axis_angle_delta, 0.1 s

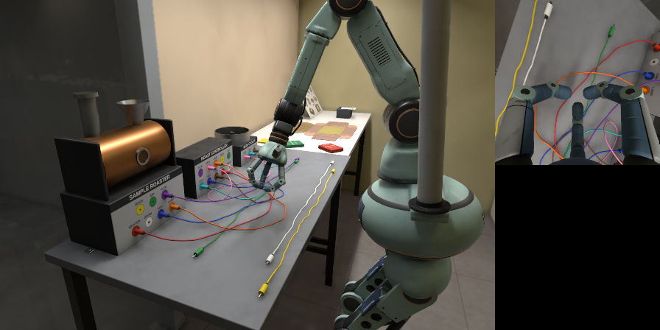R 356 188 125, 17 46 -87, 98 -15 12, 20, tips 0 -18 133, 16 9 132, -15 10 132. Base. Camera 4 1033 534, 40 -85 -34, -91 -42 -1

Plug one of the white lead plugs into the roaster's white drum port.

position: -3.2 3.7 -1.5; rotation: 0.43 -0.28 0.86 8.7; gripper: 2.1; thumb: 0.0 0.0 0.0; index: 0.0 0.0 0.0; middle: 0.0 0.0 0.0
base: 0.0 0.0 0.0
